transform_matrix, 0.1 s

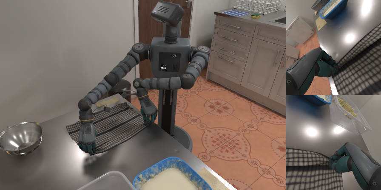R 627 -327 15, 0 1 -100, 95 31 0, 0, tips 15 37 125, 21 51 126, 4 51 125, -12 47 122, -28 50 109. L 395 -98 16, 0 -1 -100, -74 -67 0, 0, tips 15 -38 125, 22 -52 126, 4 -51 125, -13 -47 122, -28 -49 109. Camera 1356 23 832, -83 -12 -55, -14 99 -1
right matrix: -0.311 0.950 -0.004 0.627 0.950 0.311 0.007 -0.327 0.008 -0.002 -1.000 0.015; gripper: 0.000; thumb: 0.015 0.037 0.125; index: 0.021 0.051 0.126; middle: 0.004 0.051 0.125; ring: -0.012 0.047 0.122; little: -0.028 0.050 0.109
left matrix: 0.670 -0.743 0.005 0.395 -0.743 -0.670 -0.006 -0.098 0.008 0.001 -1.000 0.016; gripper: 0.000; thumb: 0.015 -0.038 0.125; index: 0.022 -0.052 0.126; middle: 0.004 -0.051 0.125; ring: -0.013 -0.047 0.122; little: -0.028 -0.049 0.109

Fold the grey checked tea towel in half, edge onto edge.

right matrix: -0.312 0.950 -0.008 0.627 0.950 0.312 0.005 -0.327 0.007 -0.006 -1.000 0.012; thumb: 0.016 0.053 0.120; index: 0.020 0.043 0.123; middle: 0.004 0.047 0.124; little: -0.028 0.049 0.109
left matrix: 0.670 -0.743 0.001 0.394 -0.743 -0.670 -0.005 -0.098 0.005 0.003 -1.000 0.013; thumb: 0.016 -0.055 0.119; index: 0.021 -0.044 0.123; middle: 0.005 -0.047 0.124
